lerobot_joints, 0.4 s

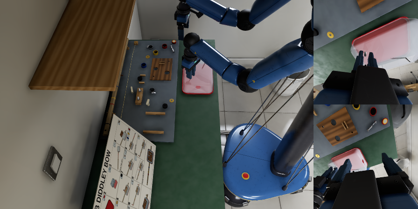R joints 2 29 85 0 -114 -2, 594 -231 197, 0 0 -100, 0 -100 0, 94. L joints -30 22 78 0 -100 8, 503 -27 97, -1 0 -100, -37 -93 0, 17. Torso joints 801. Base. Camera 299 914 1142, 24 -55 -80, -95 -31 -8
{"right_j1.pos": 1.7, "right_j2.pos": 29.1, "right_j3.pos": 84.8, "right_j4.pos": 0.0, "right_j5.pos": -114.0, "right_j6.pos": -1.7, "right_grip.pos": 100, "left_j1.pos": -29.8, "left_j2.pos": 21.8, "left_j3.pos": 78.2, "left_j4.pos": 0.2, "left_j5.pos": -100.2, "left_j6.pos": 7.9, "left_grip.pos": 18, "t1.pos": 800.5, "forward.pos": 0.0, "left.pos": 0.0, "turn_left.pos": 0.0}

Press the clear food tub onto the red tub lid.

{"right_j1.pos": 1.7, "right_j2.pos": 29.1, "right_j3.pos": 84.8, "right_j4.pos": 0.0, "right_j5.pos": -113.9, "right_j6.pos": -1.7, "right_grip.pos": 100, "left_j1.pos": -37.3, "left_j2.pos": 21.0, "left_j3.pos": 79.9, "left_j4.pos": -1.9, "left_j5.pos": -94.6, "left_j6.pos": 16.0, "left_grip.pos": 0, "t1.pos": 800.5, "forward.pos": 0.0, "left.pos": 0.1, "turn_left.pos": 0.0}
